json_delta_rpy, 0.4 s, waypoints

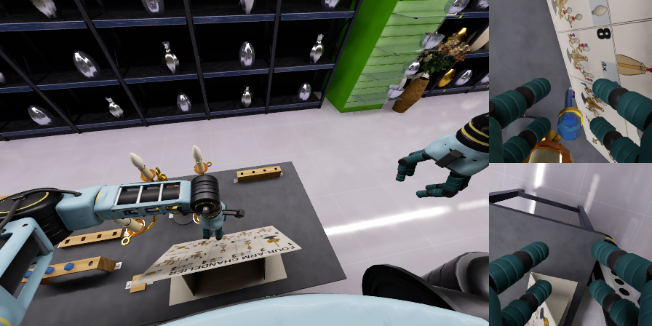R 275 -470 400, 0 0 -100, -96 -27 0, 33, tips 18 -25 131, 19 24 131, -19 24 131, -19 -24 131. L 338 42 179, 2 0 -100, -97 25 -2, 32, tips 18 25 131, 19 -23 131, -19 -25 131, -19 25 131. Base. Head -10 50. Camera 128 -15 741, 63 -11 -77, -17 -98 0

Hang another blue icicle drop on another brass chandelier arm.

{"right": {"position": {"x": -0.1, "y": -0.1, "z": 0.0}, "rotation": {"roll": -0.1, "pitch": 0.0, "yaw": 0.0}, "grip": 0.30, "thumb": {"thumb_x": -0.3, "thumb_y": -0.1, "thumb_z": 0.1}, "index": {"index_x": 0.0, "index_y": 1.0, "index_z": -0.1}, "middle": {"middle_x": 0.0, "middle_y": 0.1, "middle_z": 0.0}, "ring": {"ring_x": 0.0, "ring_y": 0.1, "ring_z": 0.0}}, "left": {"position": {"x": -0.7, "y": -1.8, "z": 26.2}, "grip": 0.30, "thumb": {"thumb_x": 0.0, "thumb_y": 0.6, "thumb_z": 0.1}, "index": {"index_x": 0.0, "index_y": -1.2, "index_z": 0.2}, "middle": {"middle_x": 0.0, "middle_y": -0.4, "middle_z": 0.2}, "ring": {"ring_x": 0.0, "ring_y": 0.1, "ring_z": -0.1}}, "base": {"forward": 0.0, "left": 0.1, "turn_left": 0.0}}
